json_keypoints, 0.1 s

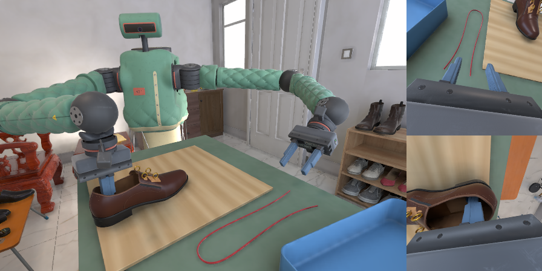R 879 43 58, 3 -4 -100, 64 -76 5, 0. L 820 518 81, 44 -69 -58, -84 -54 0, 52. Base. Camera 1296 260 344, -95 3 -32, 5 100 -5
{"right": {"points": [875.1, 47.9, 177.4, 872.7, 50.5, 57.1, 885.6, 35.3, 58.1]}, "left": {"points": [767.0, 600.5, 150.0, 789.2, 498.3, 81.0, 850.0, 537.0, 80.9]}, "base": [0.0, 0.0, 0.000]}

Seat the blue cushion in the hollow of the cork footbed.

{"right": {"points": [874.9, 47.1, 174.5, 872.6, 49.8, 54.2, 885.5, 34.5, 55.2]}, "left": {"points": [766.7, 600.5, 150.5, 788.9, 498.3, 81.4, 849.6, 537.0, 81.3]}}
